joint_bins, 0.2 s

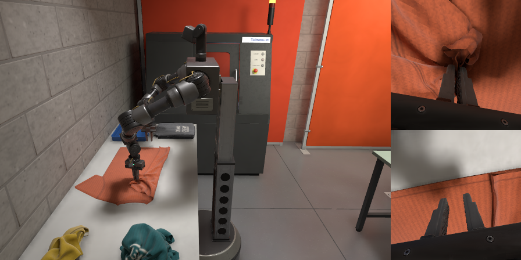R joints 60 40 -100 96 -62 -26 52, 424 -288 82, 1 0 -100, -100 2 -1, 24. L joints 66 16 -121 81 -50 -17 50, 444 160 31, 0 0 -100, 96 -27 0, 6. Torso joints 945. Base. Camera 108 1546 934, -2 -92 -39, -100 2 1

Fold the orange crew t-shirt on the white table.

128 128 128 128 128 128 128 56 132 131 131 135 123 127 136 64 128 128 128 128
